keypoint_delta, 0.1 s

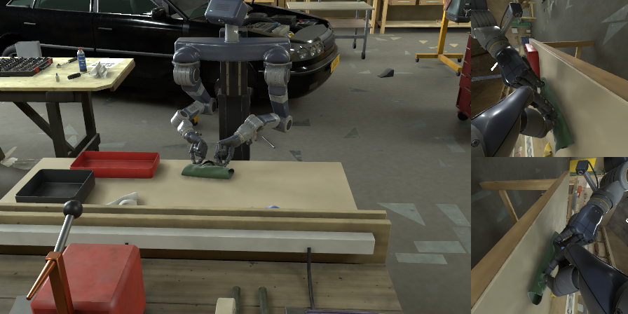R -183 889 1840, -15 62 -77, 98 0 -20, 0, tips 14 40 122, 16 55 124, 7 44 64, -10 43 57, -22 42 52. L -66 890 1816, -16 62 -77, 98 0 -20, 0, tips 15 -38 124, 23 -50 125, 6 -49 125, -10 -43 57, -22 -42 52. Base. Camera 1744, 0 43 90, 100 1 0

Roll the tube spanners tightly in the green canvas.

R500500500491500502509500498t501487502i499511502m500499510r500498507l501498504 L500500500518501496481501503t500510500i501484501m500483500r500502509l501502506 B500500500
